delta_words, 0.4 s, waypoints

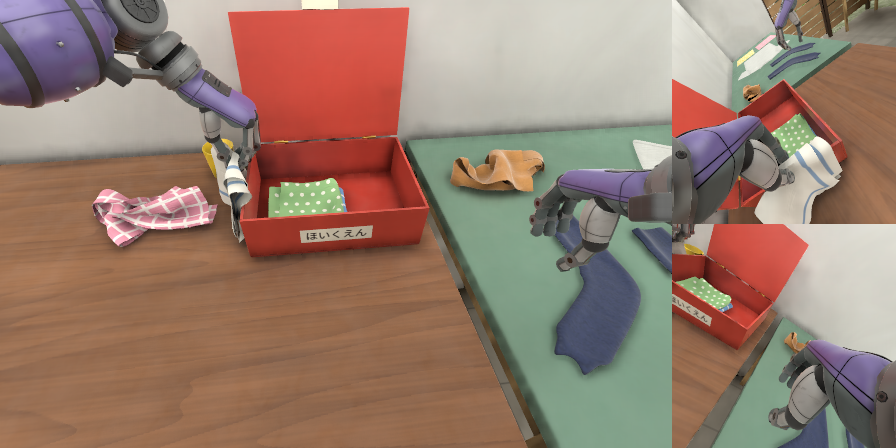R 274 301 259, 0 100 0, -4 0 100, 40, tips 15 19 125, 21 74 125, 4 74 125, -13 75 121. L -166 302 437, -11 99 -1, -99 -11 -10, 0, tips 16 -38 125, 20 -54 125, 4 -52 126, -12 -47 122. Base. Head 9 46. Camera 434, 0 72 70, 100 0 0

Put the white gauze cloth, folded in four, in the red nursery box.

R right 0 open 1t500500500i500499500m500500499r500500500 L right 122 down 31 away 14 tipnear 1 tipleft 16t501484494i500508497m500505498r500500500 B500500500
